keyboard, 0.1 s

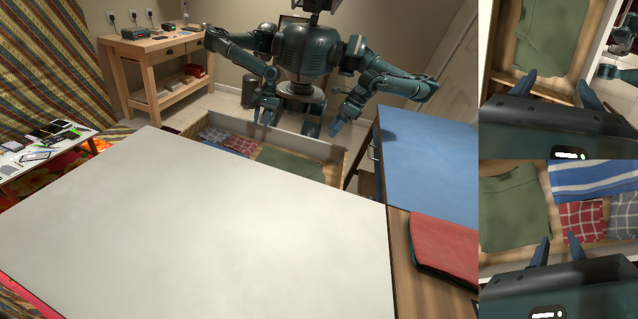R 128 488 875, -13 95 -29, -91 0 40, 36. L 393 433 758, -35 94 -4, 33 17 93, 80. Base. Camera 1275, 4 62 78, 100 -7 0

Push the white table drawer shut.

R> d10 w13 i1 l1 x3
